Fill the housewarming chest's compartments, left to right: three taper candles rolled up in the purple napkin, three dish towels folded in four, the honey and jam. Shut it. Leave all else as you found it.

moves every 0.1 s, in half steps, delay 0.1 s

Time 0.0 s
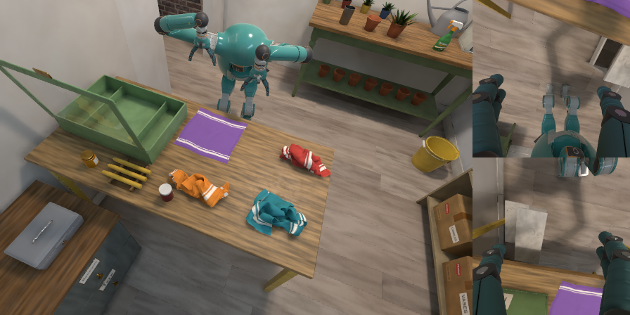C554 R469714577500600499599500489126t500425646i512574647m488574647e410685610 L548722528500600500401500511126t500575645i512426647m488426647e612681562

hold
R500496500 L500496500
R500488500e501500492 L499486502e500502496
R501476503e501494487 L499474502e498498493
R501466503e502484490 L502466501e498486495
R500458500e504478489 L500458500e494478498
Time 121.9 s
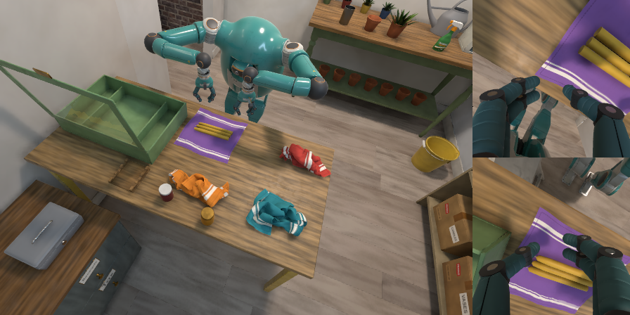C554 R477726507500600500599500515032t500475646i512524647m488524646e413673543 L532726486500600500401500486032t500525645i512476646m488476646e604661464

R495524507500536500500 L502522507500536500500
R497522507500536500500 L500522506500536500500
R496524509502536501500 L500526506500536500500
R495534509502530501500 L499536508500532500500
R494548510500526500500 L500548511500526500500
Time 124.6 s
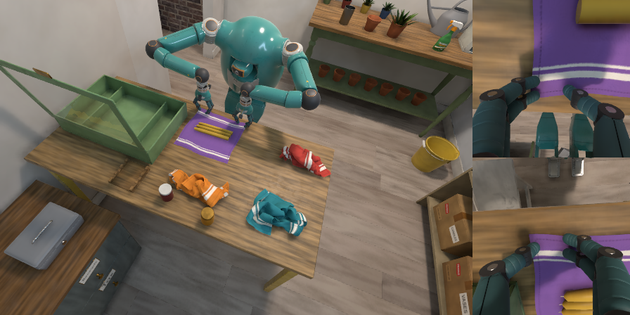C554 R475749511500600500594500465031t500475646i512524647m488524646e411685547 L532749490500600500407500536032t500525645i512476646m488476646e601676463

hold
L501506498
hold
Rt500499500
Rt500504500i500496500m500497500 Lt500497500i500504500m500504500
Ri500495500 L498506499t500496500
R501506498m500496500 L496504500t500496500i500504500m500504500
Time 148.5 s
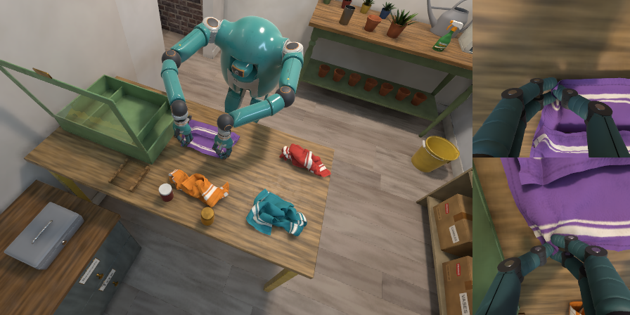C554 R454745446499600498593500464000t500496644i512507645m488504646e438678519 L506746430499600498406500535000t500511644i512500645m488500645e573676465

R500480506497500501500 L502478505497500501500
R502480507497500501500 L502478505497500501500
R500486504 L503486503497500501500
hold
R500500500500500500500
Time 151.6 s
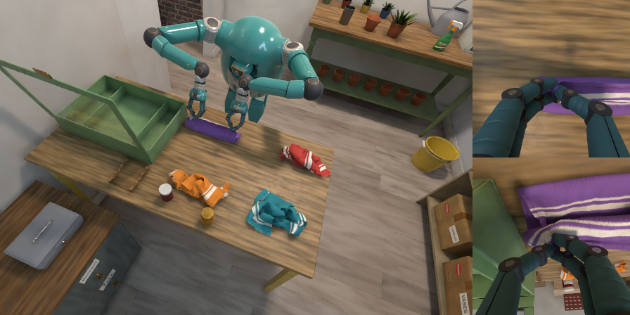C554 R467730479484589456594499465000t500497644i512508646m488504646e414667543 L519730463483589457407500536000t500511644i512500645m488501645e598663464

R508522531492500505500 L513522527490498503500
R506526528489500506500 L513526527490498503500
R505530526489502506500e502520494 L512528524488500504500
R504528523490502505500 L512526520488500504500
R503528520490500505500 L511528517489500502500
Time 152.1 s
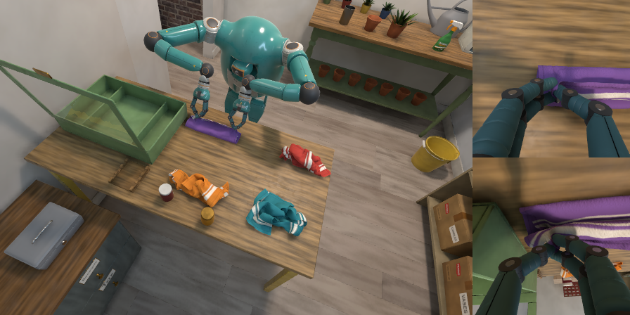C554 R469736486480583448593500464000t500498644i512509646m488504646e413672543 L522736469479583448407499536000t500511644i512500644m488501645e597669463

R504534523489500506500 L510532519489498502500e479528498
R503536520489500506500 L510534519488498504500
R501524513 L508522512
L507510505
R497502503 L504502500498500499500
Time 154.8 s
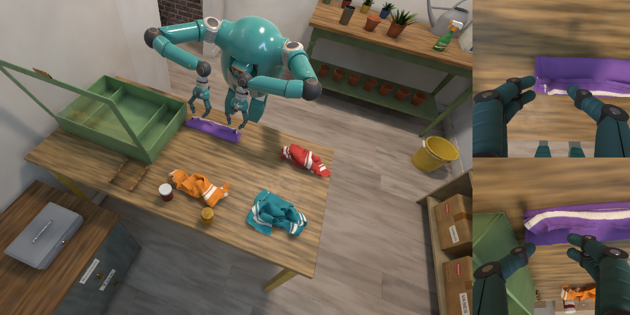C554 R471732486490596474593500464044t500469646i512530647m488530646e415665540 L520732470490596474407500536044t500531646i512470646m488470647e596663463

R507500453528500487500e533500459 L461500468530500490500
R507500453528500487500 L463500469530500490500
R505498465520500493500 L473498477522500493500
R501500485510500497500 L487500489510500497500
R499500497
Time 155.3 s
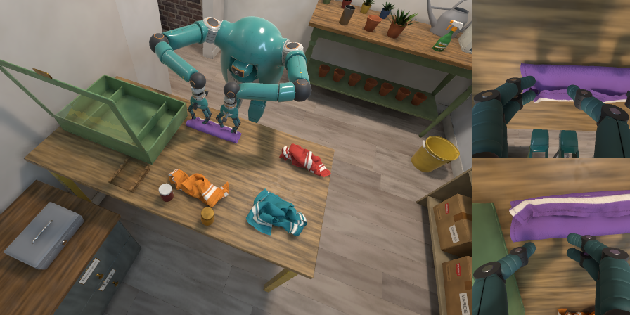C554 R473731475500600499593500464044t500469646i512530647m488530646e424666530 L511731463499600499407500536044t500531646i512470646m488470647e586665463

L501500503
hold
R500512500 L501512498
R500528500 L499530497
R500540500 L499542497
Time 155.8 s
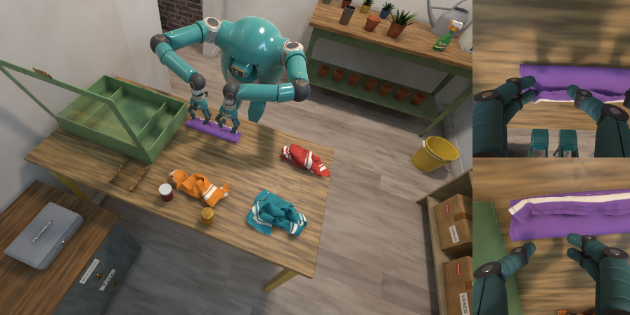C554 R473732475500600500593500464044t500469646i512530647m488530646e424667529 L510732463499600500407500536044t500531646i512470646m488470647e585665463

R500542500 L500544496
R500534504 L500534500
R504522512 L503522510
R507512520 L507512520
R508504524 L510504523
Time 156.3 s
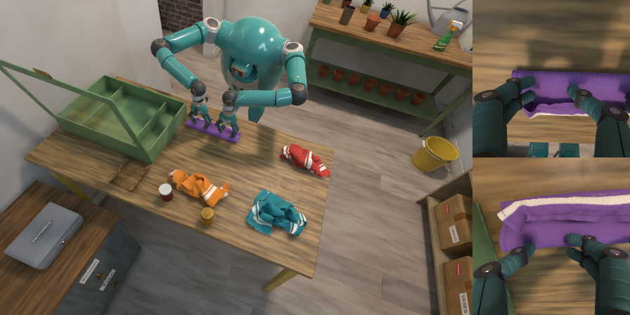C554 R473741476500600500593500464044t500469646i512530647m488530646e424672529 L510742463500600500407500536044t500531646i512470646m488470647e585671463

R510500525 L510500525
R512500526 L509500527
R509500527 L511502528
R509498527 L512500526
R510500525 L510500525
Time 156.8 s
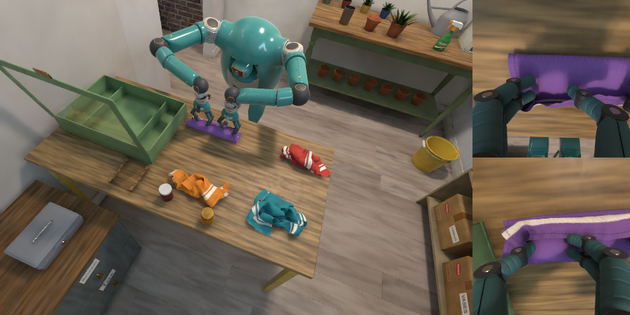C554 R476742483500600500593500464044t500469646i512530647m488530646e422672531 L513742470499600500407499536044t500531646i512470646m488470647e587671463

R510500525 L509500527
R509502527e495492507 L509502527
R509502527 L510502525
R510504525 L510506525
R510510525 L510510525
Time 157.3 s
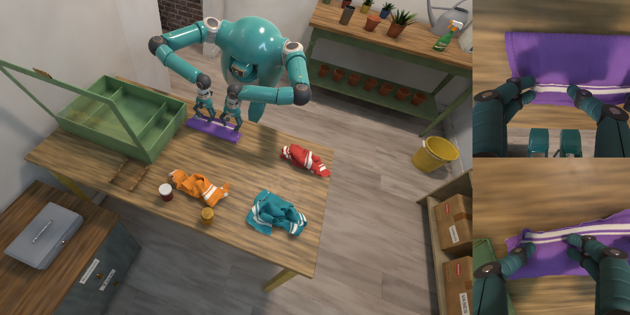C554 R478742490500600500593500464044t500469646i512530647m488530646e420671533 L516742477499600500407499536044t500531646i512470646m488470647e588670463

R510510525 L510508523
R508510524 L509508523e500498500
R509504523 L509504523
R507492520 L507494520
R506478517 L506480517
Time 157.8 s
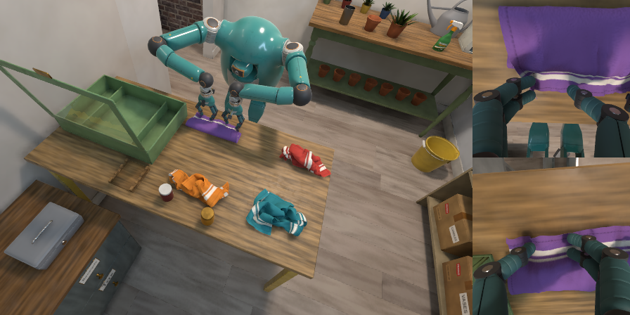C554 R481744496500600500593500464044t500469646i512530647m488530646e419672534 L518744484499600500407500536044t500531646i512470646m488470647e589671463

R507466515 L504466517
R505460515 L505460515
R505460515 L505460515
R505470510 L505470510
L502486505
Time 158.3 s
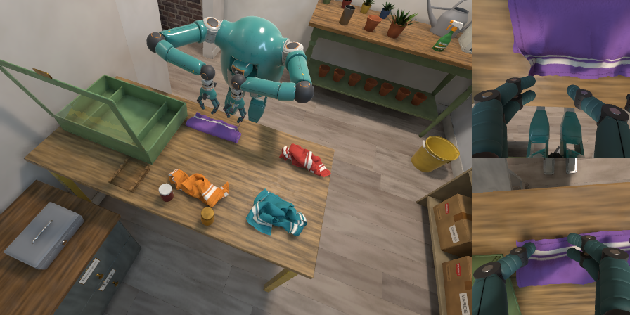C554 R483736501500600500593500464044t500469646i512530647m488530646e418667536 L520736488499600500407499536044t500531646i512470646m488470647e590666463

hold
hold
R500500496t500501500i500499500 L497502497t500499500m500501500
R498506478t500509500i500491500m500491500 L490506481t500491500i500509500m500509500
R496512455t500512500i500488500m500488500 L479512464t500498500i500501500m500502500
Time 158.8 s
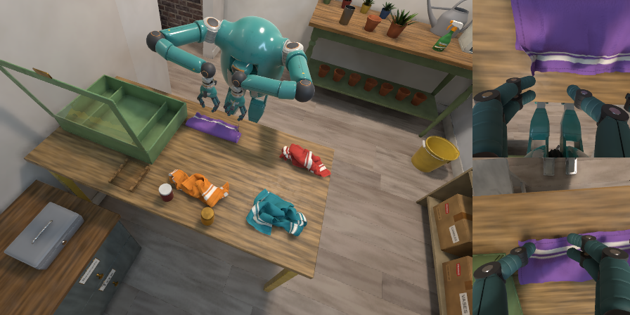C554 R483734501500600500593500464044t500469646i512530647m488530646e418667536 L520734488499600500407500536044t500531646i512470646m488470647e590665463

R494516444t500502500i500498500m500498500 L473516453t500491498i500507499m500507499
R493516446t500509497i500493498m500493498e516506480 L473516453t500495500i500505500m500505500
R494518455t500502500i500499500m500499500 L478518462i500504500
R497520464t500510497i500492498m500492498 L484520470t500497501i500504501m500504501e489506500
R498522478t500514495i500488497m500489497 L490520481t500499500i500501500m500501500
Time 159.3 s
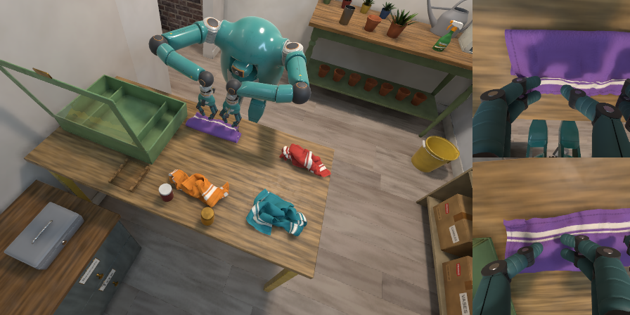C554 R481738488500600501593500464022t500481644i512520646m488520646e422669531 L514738478500600500407500536026t500522645i512478646m488478647e587668463

R498522489t500500501i500499500m500500501 L495520490t500490497i500507498m500508498
R498522493t500503500i500497500m500497500 L498522493t500499500i500503500m500502500
R497516490t500492503i500505502m500505502 L495516490t500495499i500504499m500505499
R493510485t500494502m500503501 L493510485t500503501i500499501m500498501
R491504479 L493504480t500503501
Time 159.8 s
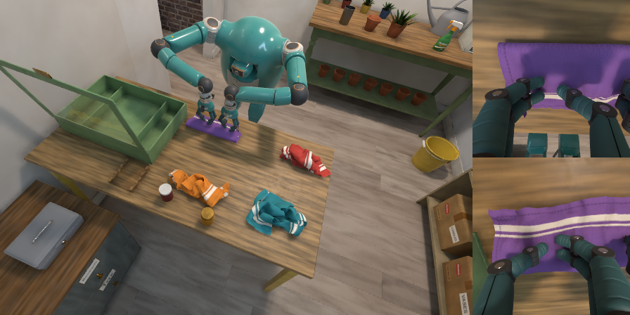C554 R480743484500600500593500464011t500487644i512514645m488515645e424672529 L512744474500600500407500536016t500516645i512483646m488483646e585671463

R491500477i500502501 L491500477
R490500475 L490500475t500503501m500499500
R490502475m500501501 L490500475
R492502476m500501501 L491502477
R491502477m500501501 L491502477
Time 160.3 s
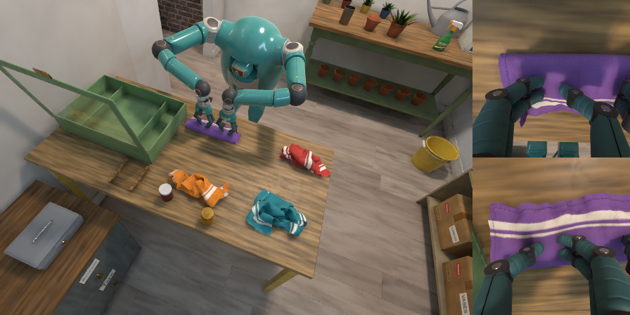C554 R478743478500600500593500464019t500481645i512517646m488518646e425673528 L510744468500600500407500536020t500519646i512482646m488482646e584671463

R491502477i500502501 L491500477
R492502476 L490500475
R492500476i500501500 L490500475
R490500475 L490502475
R490502475 L491502477t500499500
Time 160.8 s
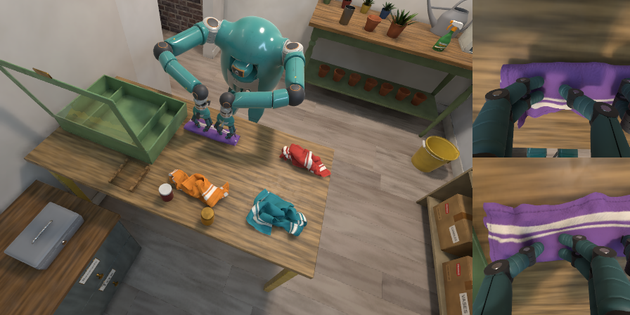C554 R476743472500600500593500464020t500481645i512518647m488518647e427674526 L507744462500600500407500536020t500519646i512482646m488482646e581672463

R490504477m500502500 L491500477
R491502477 L491500477t500499500
R494496483 L493494480t500501500
R496488488i500499500 L494486487t500501500
R498476495m500499500e503480497 L497476497
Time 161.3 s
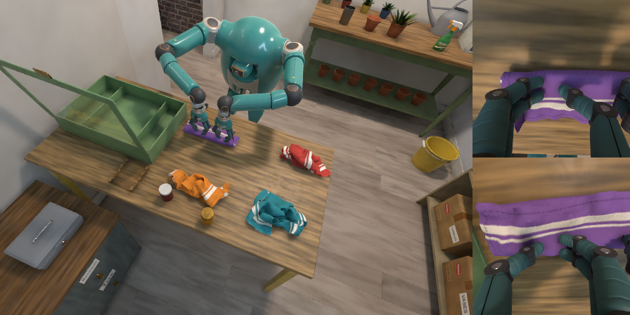C554 R473743466500600501593500464020t500481645i512518647m488519647e430674524 L505744456500600500407500536019t500519645i512482646m488482646e579672463

R500470500m500499500 L499470502
R501478503 L501478503
hold
Ri500501500
hold
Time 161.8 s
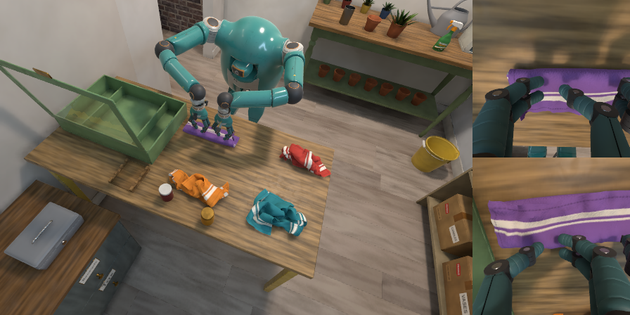C554 R473738465500600500593500464020t500481645i512518646m488518647e430671524 L505739456500600500407500536020t500519646i512482646m488482646e579670463

R501500503 L501500503
R507500520 L509500521
R513500539 L517500541
R516502547 L518502548
R516504542 L517506545
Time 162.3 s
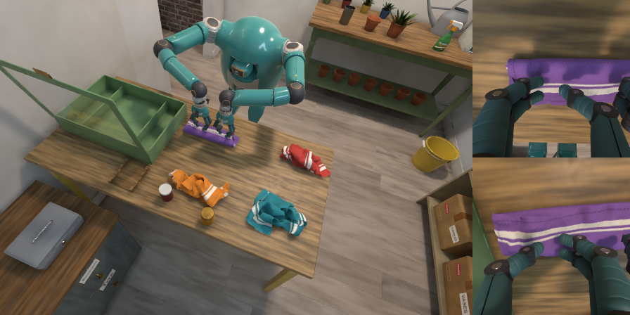C554 R475738471500600500593500464020t500481645i512518647m488518647e428671526 L507739461499600500407500536020t500519646i512482646m488482646e581669463

R511512528 L510512530
R505516510 L504516512
R500522500 L499520502
R497522497 L500522496
R495516490 L497516490
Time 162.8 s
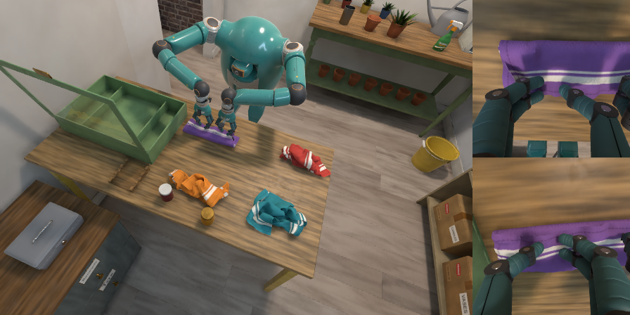C554 R477742475500600500593500464020t500481645i512518647m488518647e426672527 L509742466500600500407500536020t500519646i512482646m488482646e583671463

R496508483 L493508485
R493504480 L491502479
R491502477 L491502477
R491502477 L491502477
R491502477 L491502477
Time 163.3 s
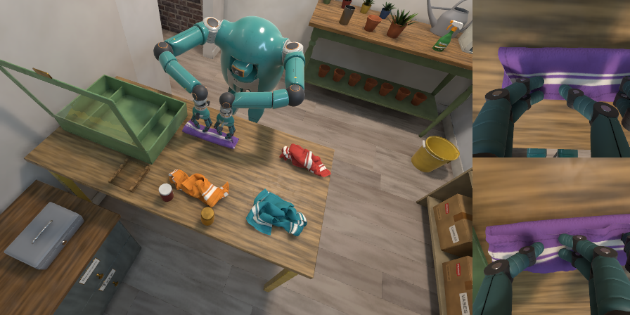C554 R475743471500600500593500464020t500481645i512518646m488518646e428674526 L507744462500600500407500536020t500519646i512482646m488482646e582672463

R491502477 L491500477
R491502477 L491500477
R491500477m500501501e510496491 L491500477
R491500477e510494491 L491500477e487496501
R492502476 L491500477
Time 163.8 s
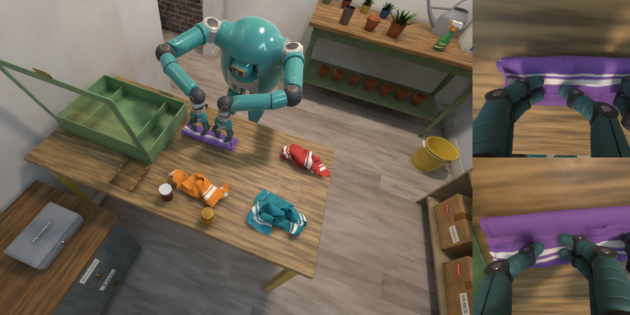C554 R473743465500600500593500464020t500481645i512518646m488518646e430674524 L505744456500600500407500536020t500519645i512482647m488482646e579673463

R491504477 L490500475
R491504477 L492502476
R490504477 L491502477
R491504479 L491502477
R491502479 L491500479
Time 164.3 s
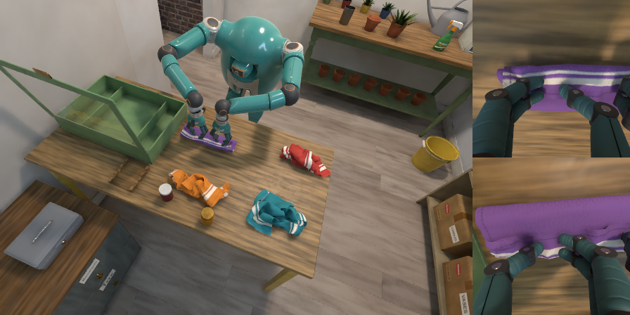C554 R471743458500600500593500464020t500481645i512518646m488518647e433674521 L503744449500600500407500536020t500519645i512482646m488482646e576673464

R493496485 L494494483
R497486490m500501500 L495486490
R500474496 L499474497
R500472500m500500499 L501470503
R501482503m500499500 L501480503
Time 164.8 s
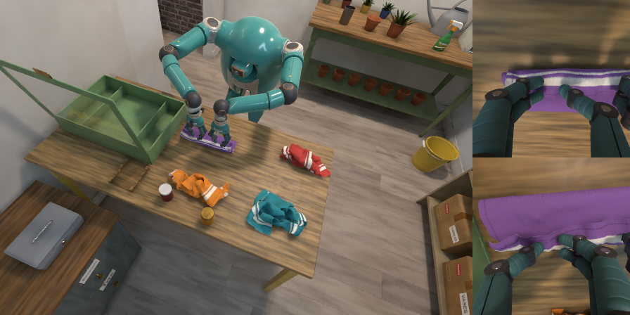C554 R469740455500600500593500464020t500481645i512518646m488519647e435674520 L501740447500600500407500536020t500519645i512482647m488482646e574672464

R501494503
hold
hold
R507500522 L507500520
R516500542 L515500540
R519500552e472490522 L519502550
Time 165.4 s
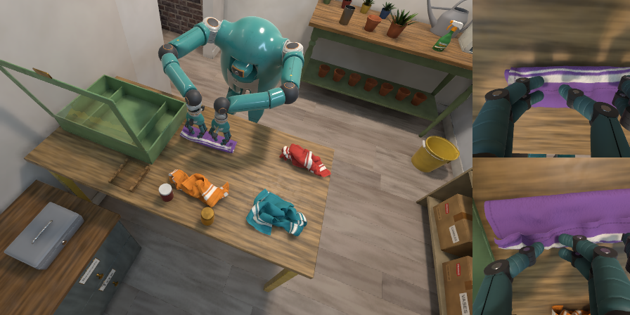C554 R470738457500600500593500464020t500481645i512518646m488518647e434672521 L502738448500600500407500536020t500519645i512482647m488482646e575670464

R517502550 L518502548
R514506537 L512508535
R509514523 L507514520
R505520510 L503520508
R500522500 L502522501
